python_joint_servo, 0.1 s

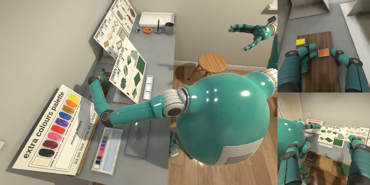R joints 37 57 39 129 139 -77 64, 293 -198 388, 3 99 -11, 99 -1 12, 126, tips 0 -75 146, 12 74 147, -12 74 147. L joints 9 73 14 79 102 -52 36, 511 582 26, 66 -25 -71, -48 -87 -14, 37, tips 0 28 145, 12 -26 146, -12 -26 146. Torso joints 430. Base. Camera -211 409 847, 54 -5 -84, -19 -98 -7
right.servo_j([0.640, 0.987, 0.686, 2.257, 2.435, -1.341, 1.116])
right.gripper.move(0.126)
right.move_thumb(0.000, -0.075, 0.146)
right.move_index(0.012, 0.074, 0.147)
right.move_middle(-0.012, 0.074, 0.147)
left.servo_j([0.163, 1.282, 0.238, 1.376, 1.776, -0.912, 0.620])
left.gripper.move(0.037)
left.move_thumb(0.000, 0.028, 0.145)
left.move_index(0.012, -0.026, 0.146)
left.move_middle(-0.012, -0.026, 0.146)
torso.move(0.430)
base.move(0.000, 0.000, 0.000)

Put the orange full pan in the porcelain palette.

left.servo_j([0.162, 1.283, 0.237, 1.377, 1.775, -0.911, 0.622])
left.gripper.move(0.033)
left.move_thumb(0.000, 0.025, 0.145)
left.move_index(0.012, -0.023, 0.146)
left.move_middle(-0.012, -0.022, 0.146)
